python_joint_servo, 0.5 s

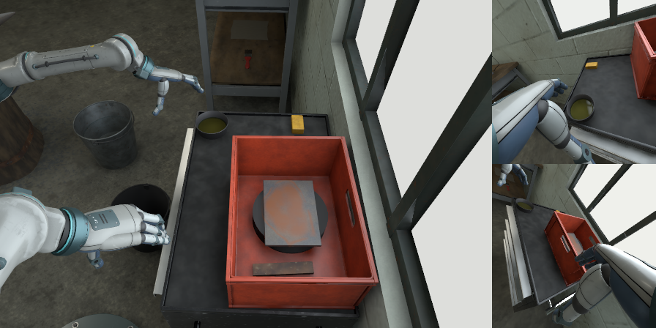R joints 155 46 63 121 88 77 -150, 435 -54 279, 1 0 -100, 94 33 1, 93, tips 15 -10 122, 21 103 119, 4 105 123, -13 105 119, -28 101 98. L joints 141 80 46 92 -71 -66 57, 590 437 155, 11 -29 -95, -93 -38 1, 93, tips 15 31 109, 21 -124 105, 4 -126 109, -13 -126 105, -30 -120 83. Torso joints 742. Camera 550 -383 844, 18 61 -77, 96 -28 0
right.servo_j([2.700, 0.804, 1.098, 2.114, 1.528, 1.337, -2.617])
right.gripper.move(0.093)
right.move_thumb(0.015, -0.010, 0.122)
right.move_index(0.021, 0.103, 0.119)
right.move_middle(0.004, 0.105, 0.123)
right.move_ring(-0.013, 0.105, 0.119)
right.move_little(-0.028, 0.101, 0.098)
left.servo_j([2.456, 1.397, 0.797, 1.603, -1.239, -1.148, 0.992])
left.gripper.move(0.093)
left.move_thumb(0.015, 0.031, 0.109)
left.move_index(0.021, -0.124, 0.105)
left.move_middle(0.004, -0.126, 0.109)
left.move_ring(-0.013, -0.126, 0.105)
left.move_little(-0.030, -0.120, 0.083)
torso.move(0.742)

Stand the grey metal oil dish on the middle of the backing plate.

right.servo_j([2.685, 0.882, 1.131, 2.152, 1.488, 1.401, -2.657])
left.servo_j([2.161, 1.115, 0.793, 1.265, -1.078, -0.834, 0.769])
left.move_ring(-0.013, -0.127, 0.105)
